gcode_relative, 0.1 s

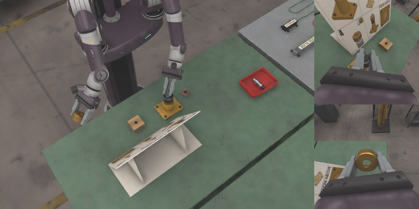R 335 -469 241, 10 -73 -67, -99 -13 1, 58. L 448 -58 151, 39 -68 -62, -87 -50 -1, 19. Base. Camera 1102 -610 1379, -44 32 -84, 65 76 -5

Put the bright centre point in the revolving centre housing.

T1 G91 G1 X0.0 Y0.0 Z0.0 A0.0 B0.0 C0.0 S47.8
T2 G91 G1 X0.0 Y0.0 Z-1.9 A0.0 B0.0 C0.0 S0.4
